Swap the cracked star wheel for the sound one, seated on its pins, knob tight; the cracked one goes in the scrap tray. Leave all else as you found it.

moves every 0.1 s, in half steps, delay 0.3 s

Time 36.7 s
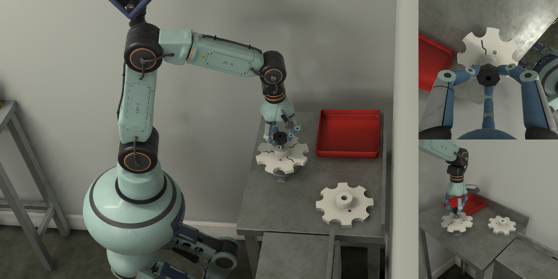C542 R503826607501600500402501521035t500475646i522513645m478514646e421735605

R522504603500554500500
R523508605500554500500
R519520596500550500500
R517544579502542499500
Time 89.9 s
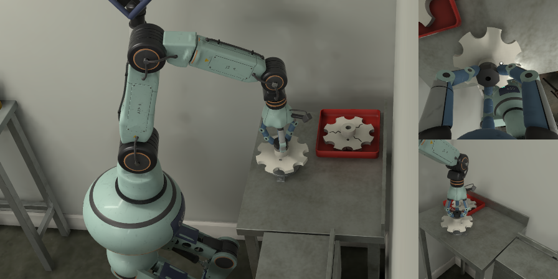C542 R503833606500600500418500443035t500474646i523513645m478513646e424735605

R501498502500496500500t500497500i503501500m497502500
Rt500495500i504502500m496502500
R500500500t500490500i508504500m491505500
R500500500500492500500i508504500
R500500500500460500500t500495500i504502500m495503500
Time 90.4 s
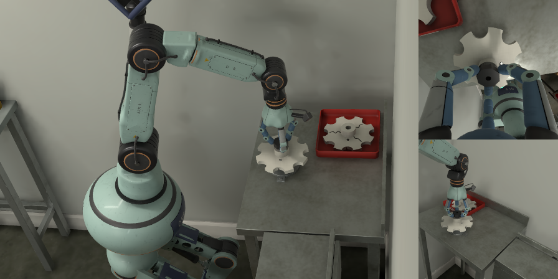C542 R503832607500600500419500441040t500473646i525515646m476514646e424735605

R500500500500424500500m498501500
R500500500500404500500
R500500500501400502500
R500500500501398502500
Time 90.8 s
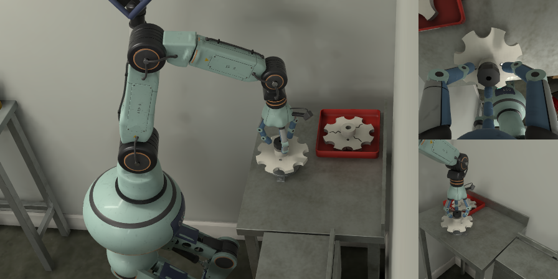C542 R503832607500600500428500431058t500463646i532519646m468519646e423735605

R500500500503396501500
R498500501502398499500
R499500498502398499500
R499500498500398500500
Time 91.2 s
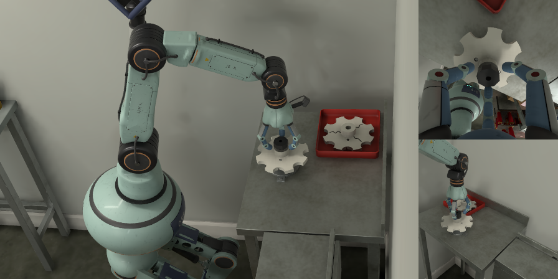C542 R503832607500600500493500400057t500463646i532518646m468519646e424735605

R500500500501396502500
R501500502501394502500
R500500500500396500500
R500500500502396499500
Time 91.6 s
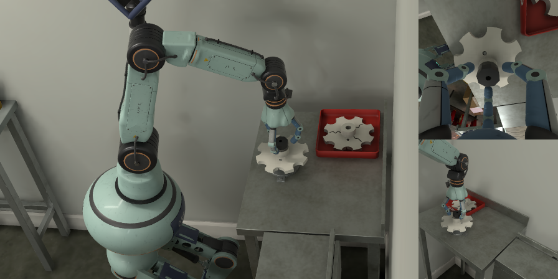C542 R503832606500600500564500423057t500463646i532518646m468519646e423735605

R500500500503398501500
R502500499501398502500
R500500500500396500500
R500500500500396500500
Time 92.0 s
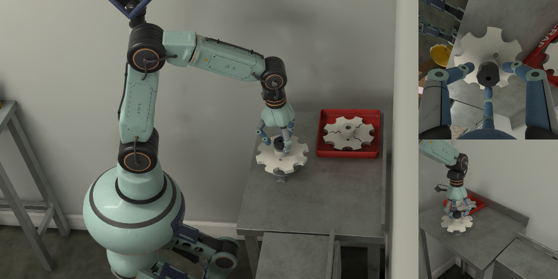C542 R503832607500600500600500500057t500463646i532518646m468519646e423735605

R500500500500394500500
R500500500500396500500
R500500500503398501500
R500500500503396501500
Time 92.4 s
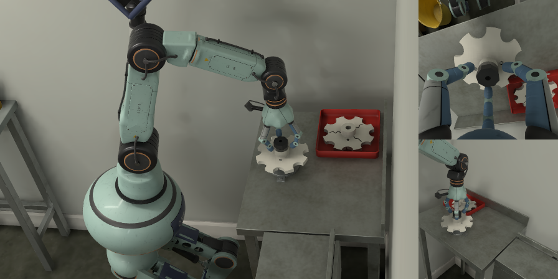C542 R503832607500600500578500563057t500463646i532518646m468519646e423735605

R500500500500398500500
R498500501500398500500
R500500500500396500500
R500500500500396500500
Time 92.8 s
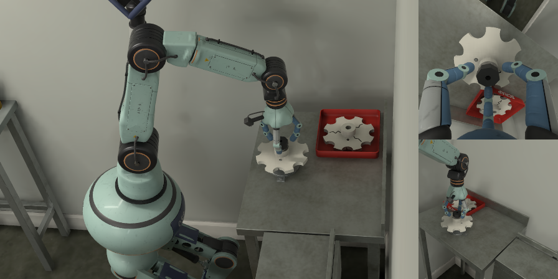C542 R503832607500600501512499599057t500463646i532518646m468519646e424735605

R500500500500404500500
R500500500500440500500
R500500500500478500500
hold
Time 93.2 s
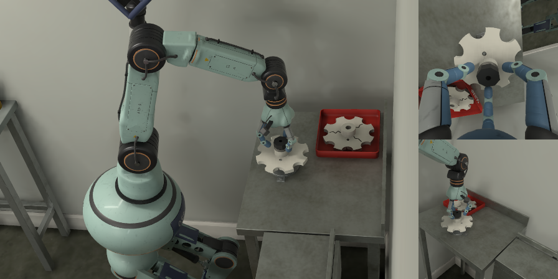C542 R503832607500600500440500580057t500463646i532518646m468519646e423735605

hold
Rt500505500i496498500m505497500
Rt500511500i491495500m510494500
Ri491495500m510494500
Rt500510500i491495500m509495500
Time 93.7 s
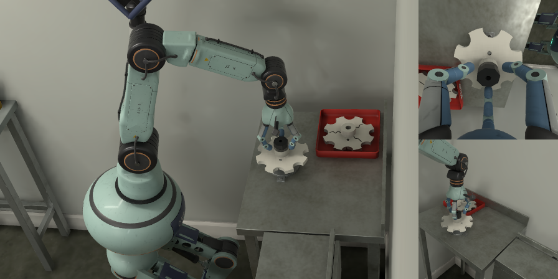C542 R503832607500600500420500561057t500463646i532518646m468519646e423735605

Rt500501499i498499499m503498498
Rt500512495i486492493m515491492
Rt500522489i474485484m527484483
Rt500521491i476487487m524486486
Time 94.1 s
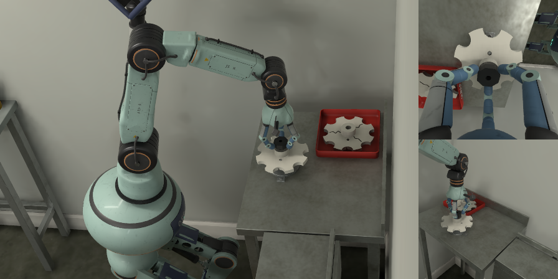C542 R503832607500600500421501561039t500472647i524514646m477514647e423735605

R500498500500506500500t500522489i474485485m527485484
R500498500500544500500t500525488i471484482m529483481
R500498500500584500500t500526486i470483480m531482479
R498498501500602500500m530482479
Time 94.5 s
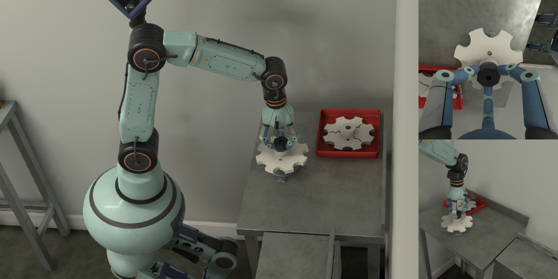C542 R503832607500600499421500561036t500473646i523513645m478512645e423735605

R498498501500608500500t500525487
R498498501500608500500
R498498501500608500500
R498498501498608501500
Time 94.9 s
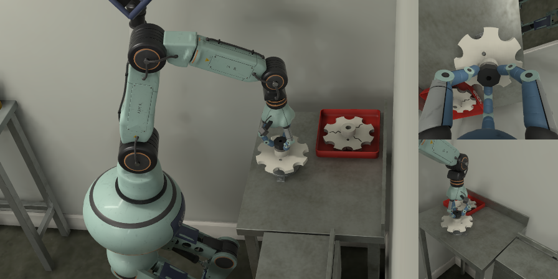C542 R503833607500600500461500592035t500474645i523513645m479512645e424735605

R498498501498610501500
R498498501497610499500
R499498503499608498500
R499498503500608500500
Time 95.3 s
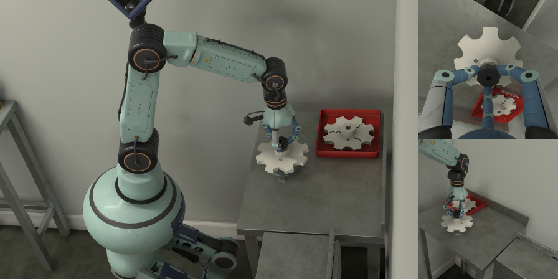C542 R503833606500600500539500592035t500474645i522513645m478512645e424735605

R501498502500608500500i471482481m531484479
R501498502500608500500
R501498502499608498500
R501498502498608501500
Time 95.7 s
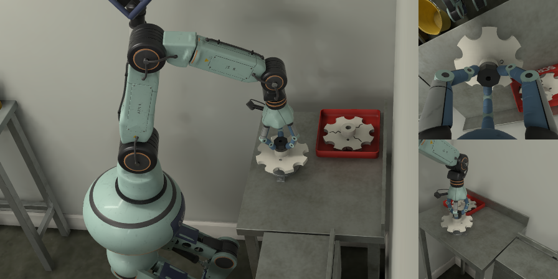C542 R503833606500600500594500535035t500474645i522513644m478511645e424735605

R501498502498610501500
R501498502499608498500
R501498502499606498500
R501498502500608500500
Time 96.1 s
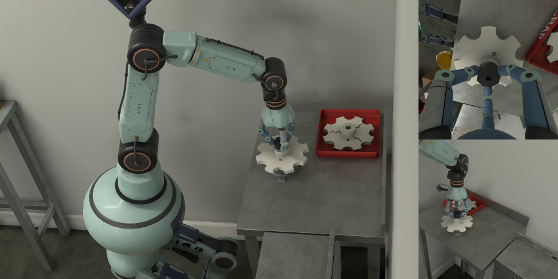C542 R503833606500600500590500457035t500474645i522513644m478512645e424735605

R503498501498608501500
R503498501498608501500
R502498499499604498500
R502498499499584498500
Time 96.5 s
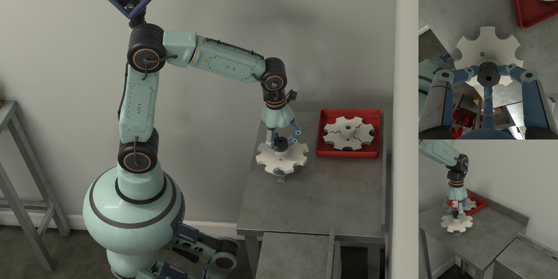C542 R503833607500600500532500405035t500474645i522513644m478512645e424735605

R502498499498566501500
R502498499498556501500
R500498500500554500500i468486481m528479479
R500498500500556500500i467489481m526476479
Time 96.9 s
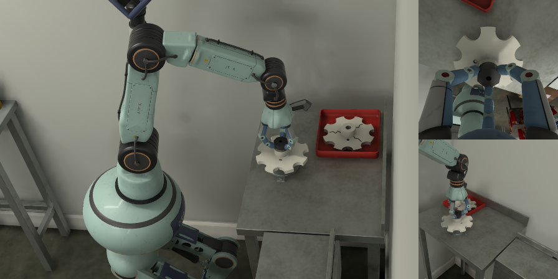C542 R503833607500600500460500408035t500474645i524511645m480514645e423735605

R502498499500550500500i465492481m524474480
R502498499500532500500
Ri464494481m523472480
hold
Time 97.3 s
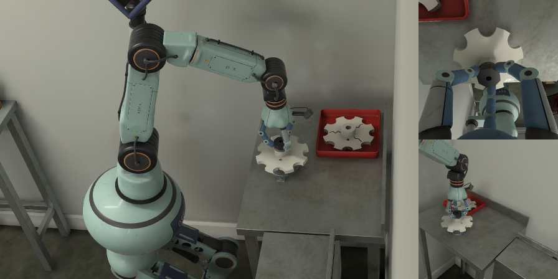C542 R503833607500600500427500432035t500475644i526506644m483518645e424735605

Ri463495481m523471479
Ri463496481m523470479
hold
Ri463497481m523469479
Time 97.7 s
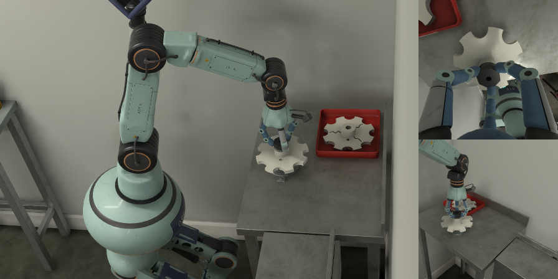C542 R503833607500600500419500442034t500475644i525507644m483518645e424735605

hold
Ri463498481m523468478
R500498500
R500496500t501523488i462499481m522467477
hold
Rt501523488i462500480m522466476
Ri462501481m522466477
hold
Rt501523488i462502481m521465477
Rt500512495i478498491m516482489
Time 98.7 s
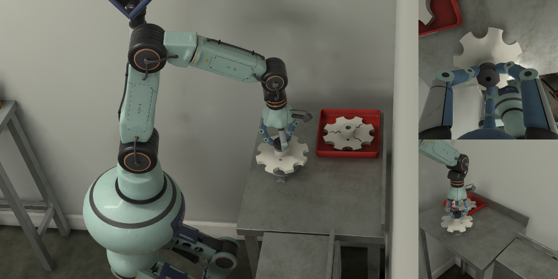C542 R503833606500600500419500441034t500475644i524508644m481517645e424735605

Rt500499500i500499500m501500500
Rt500498500i502501500m499501500
Rt500496500i503503500m496501500
Rt500489500i508508500m488504500
Rt500479501i517515501m478508500
Rt500483502i515514502m481506501
Ri509509501m488503500
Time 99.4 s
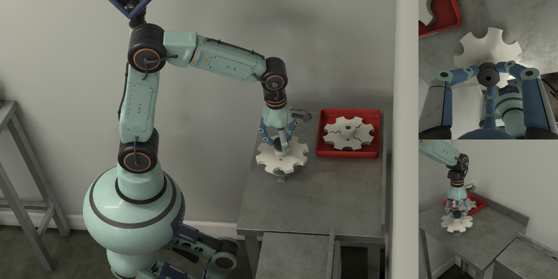C542 R503832607500600500419500442040t500473645i527508645m479519646e424735605

Rt500497501
Rt500499500i500501500m499499500
R500490500t500499500
R500474500
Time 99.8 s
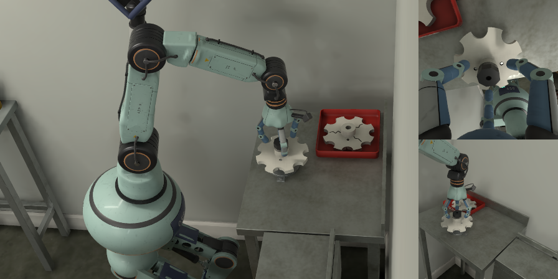C542 R503832607500600500418500443078t500454646i541523646m459525646e424735605

R499456498499500498500
R500438496501500497500
R501434480511500489500
R504442455524500475500
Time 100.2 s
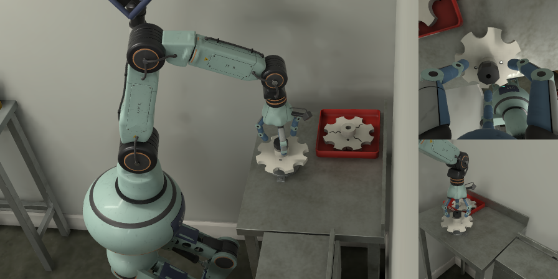C542 R503830607500600500418500443080t500452647i542524646m458524646e423735605

R503454436535500464500
R504466429539502458500
R506472429540502456500
R507474426540500454500
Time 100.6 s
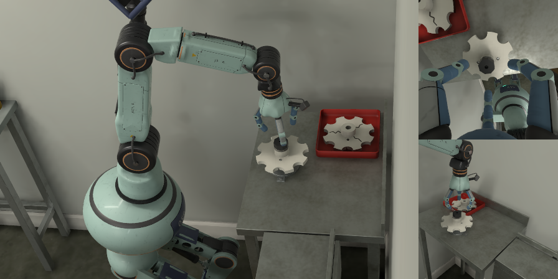C542 R504817602510599509419513443080t500452647i542524646m458524646e414733605

R508474428538500455500
R507476432537502457500
R507480443533502463500
R506484457524500473500
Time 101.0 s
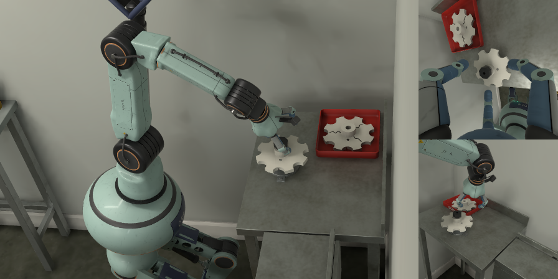C542 R505809587540584537430554453080t500452647i542524646m458524646e410732608

R503492475513500484500
R501496491506500493500
R500500500
hold
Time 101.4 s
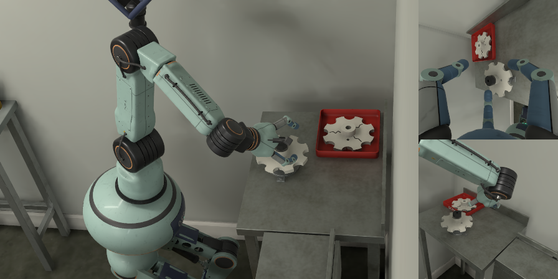C542 R507804575560560553447579469080t500452647i542524646m458524646e417734602

hold
hold
hold
R501502502
hold
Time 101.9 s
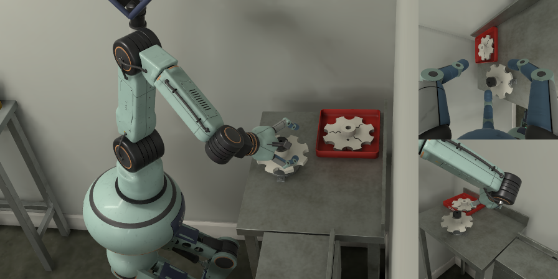C542 R507804574561557554450581471080t500452647i542524646m458524646e418734601

R499502503
hold
R500500500
hold
hold
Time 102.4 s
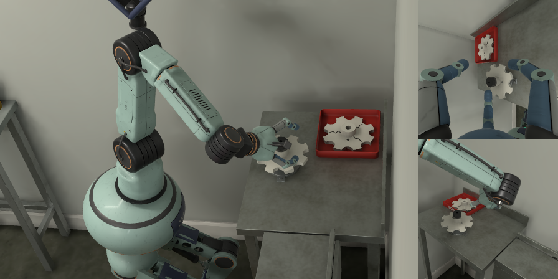C542 R507804574561557554450581471080t500452647i542524646m458524646e417734601

hold
hold
hold
hold
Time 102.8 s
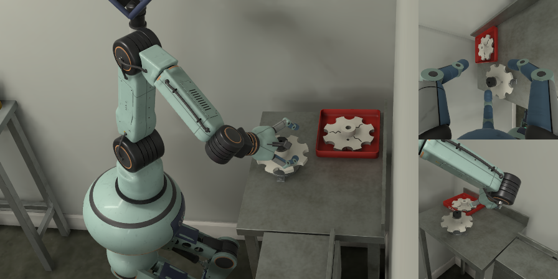C542 R507804574561557554450581471080t500452647i542524646m458524646e418734601

hold
hold
hold
hold
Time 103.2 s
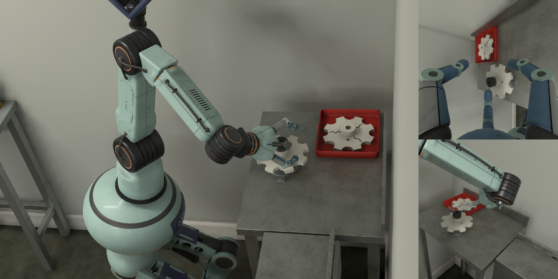C542 R507804574561557554450581471080t500452647i542524646m458524646e418734601

done
